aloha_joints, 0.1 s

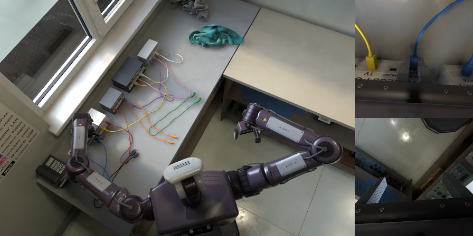R joints 4 121 4 135 -72 26 139, 328 -336 233, 0 0 -100, 0 100 0, 110. L joints 90 46 -114 54 -70 13 147, 571 448 47, 1 2 -100, -74 67 0, 14. Torso joints 705. Base. Camera -135 5 1561, 43 -2 -90, -22 -97 -8
[1.571, 0.810, -1.988, 0.935, -1.216, 0.225, 2.571, 0.13, 0.064, 2.107, 0.062, 2.357, -1.254, 0.459, 2.431, 1.00, 0.705, 0.000, 0.000, 0.000]

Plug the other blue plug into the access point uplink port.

[1.567, 0.794, -1.995, 0.896, -1.202, 0.225, 2.555, 0.00, 0.053, 2.111, 0.070, 2.354, -1.251, 0.460, 2.434, 1.00, 0.705, 0.000, 0.000, 0.000]
